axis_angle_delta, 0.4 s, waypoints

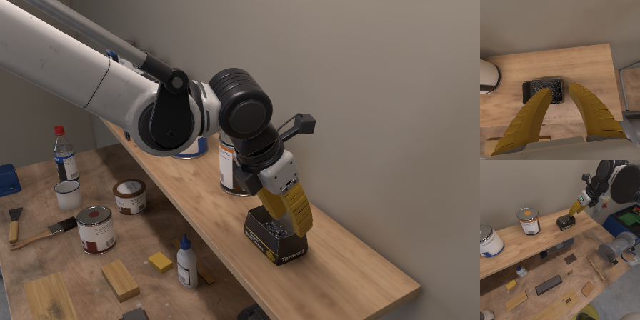R 436 -555 494, 33 -27 -91, -63 -77 0, 37. Camera -170 -613 942, 85 21 -48, 23 -97 0

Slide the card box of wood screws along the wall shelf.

position: -0.1 -0.6 -0.2; rotation: -0.69 -0.32 -0.65 0.6; gripper: 3.6
